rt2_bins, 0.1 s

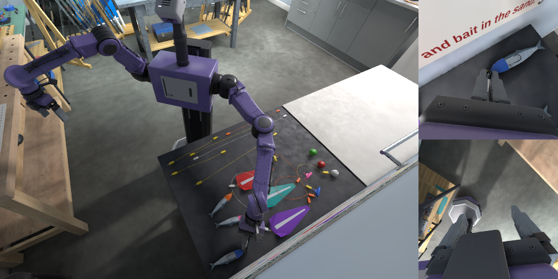R 486 -469 274, 0 0 -100, 0 -100 0, 94. L 720 494 25, 60 2 -80, 2 -100 0, 11. Base. Camera 880 376 934, -57 -16 -81, -28 96 1

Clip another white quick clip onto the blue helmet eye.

0 125 126 128 128 127 128 0 128 128 125 128 128 128 255 128 128 128
